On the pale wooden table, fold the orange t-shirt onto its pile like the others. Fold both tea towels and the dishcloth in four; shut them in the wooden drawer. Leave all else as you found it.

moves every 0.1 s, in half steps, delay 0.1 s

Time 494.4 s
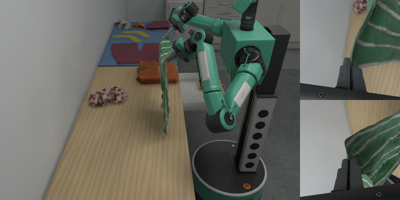C535 R517644625429563468567574498003e545643727 L515644547430563533567575498002e568675466

hold
hold
hold
L503498504
L503498506
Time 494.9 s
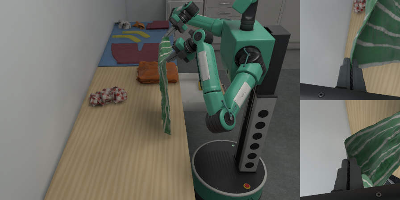C535 R517644624429563468567574498003e545643727 L515644547430563533567575498002e568675466

hold
L502498502
hold
hold
hold
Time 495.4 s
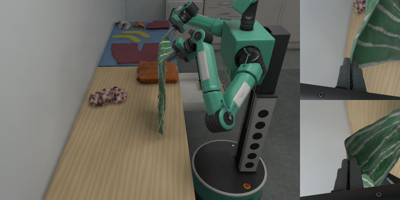C535 R517644624429563468567574498003e545643727 L515644548430563533567575498002e567675467

hold
hold
hold
hold
hold
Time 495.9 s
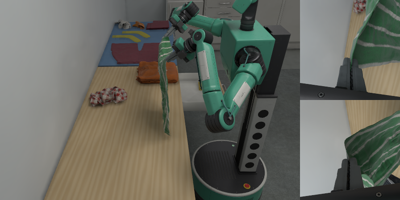C535 R517644624429563468567574498003e545643727 L515644548430563533567575498002e567675467

hold
hold
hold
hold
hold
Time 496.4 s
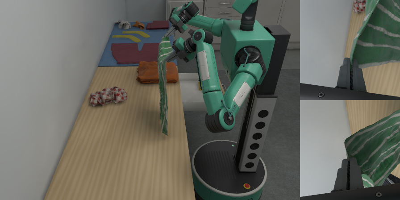C535 R517644624429563468567574498003e545643727 L515644548430563533567575498002e567675467

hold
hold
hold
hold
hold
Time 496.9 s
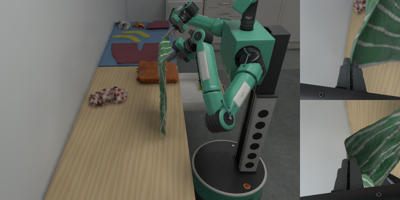C535 R517644624429563468567574498003e545643727 L515644548430563533567575498002e567675467

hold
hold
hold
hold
R498512502498500498500 L498510498499500496500
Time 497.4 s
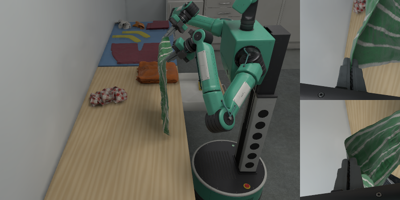C535 R517644624429563468567574498003e545643727 L515644548430563533567575498002e567675467

R490526503499500496500 L489526494499500494500
R473536507499500494500 L475538493499500492500
R461542509499500492500 L463542493499498492500
R455542508499500490500 L454542494499498492500
R453540508499498490500 L452540496501500490500e492526517
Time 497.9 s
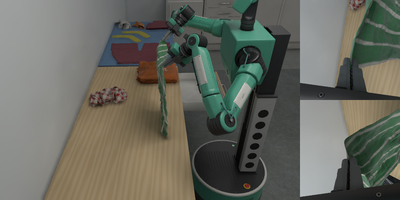C535 R512652625432566468570571498003e546649729 L510652546434568532571571498002e569679466

R451534508499498490500 L450534498500500488500
R449528505500500488500 L447530501500500488500
R445526503500500488500 L447526503499500490500
R443526501499500490500 L445524503499500490500
R445524501499500490500 L445524501499500490500
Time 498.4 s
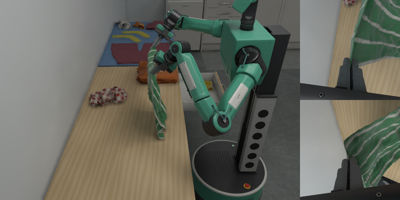C535 R497661627440573467578563498003e546656729 L495661546441574532578563498002e565683471

R445524503499500490500 L445524503499500490500
R445524501499500490500 L445524503499500490500
R445528501499500490500 L445526503499498490500
R447532501500500488500 L447532503499498490500
R451534502500500488500 L451534502500500488500
